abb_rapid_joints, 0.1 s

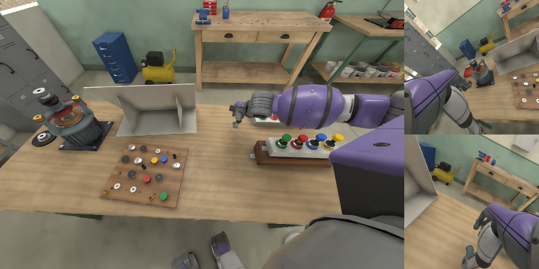R joints 66 75 -68 115 30 -58 90, 479 -340 100, 8 14 -99, 87 -50 0, 25, tips 17 20 106, 16 75 107, 6 44 74, -10 40 66. L joints 81 116 -30 128 106 -69 23, 339 383 429, 0 0 -100, -100 0 0, 96, tips 15 12 123, 21 -106 124, 4 -106 125, -12 -107 122. Torso joints 450. Base. Head -24 53. Camera 146 -30 566, 55 -25 -80, -41 -91 0
T_ROB_R: MoveAbsJ [66.1,74.5,-67.7,114.8,30.0,-57.7,90.4], vmax, fine, tool0;
T_ROB_R: g_MoveTo 24.5;
T_ROB_R: Set_thumb [16.6,19.8,106.4];
T_ROB_R: Set_index [16.3,74.7,107.4];
T_ROB_R: Set_middle [6.1,43.9,73.9];
T_ROB_R: Set_ring [-10.0,40.0,65.7];
T_ROB_L: MoveAbsJ [80.5,116.5,-30.4,127.5,105.6,-68.6,23.2], vmax, fine, tool0;
T_ROB_L: g_MoveTo 96.0;
T_ROB_L: Set_thumb [15.1,12.0,123.1];
T_ROB_L: Set_index [21.1,-105.7,124.2];
T_ROB_L: Set_middle [4.0,-106.2,125.3];
T_ROB_L: Set_ring [-12.5,-106.9,121.5];
Set_torso [449.8];
Set_base [0.0,0.0,0.0];
Set_head [-24.1,53.1];

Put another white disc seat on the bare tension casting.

T_ROB_R: MoveAbsJ [66.3,69.7,-68.2,118.6,27.7,-62.3,89.9], vmax, fine, tool0;
T_ROB_R: g_MoveTo 24.4;
T_ROB_R: Set_index [16.1,74.7,107.3];
T_ROB_R: Set_middle [6.1,43.9,74.0];
T_ROB_R: Set_ring [-10.0,39.9,65.8];
T_ROB_L: MoveAbsJ [80.6,116.5,-30.4,127.5,105.7,-68.6,23.2], vmax, fine, tool0;
Set_base [-0.1,0.2,0.0];
Set_head [-24.2,53.1];
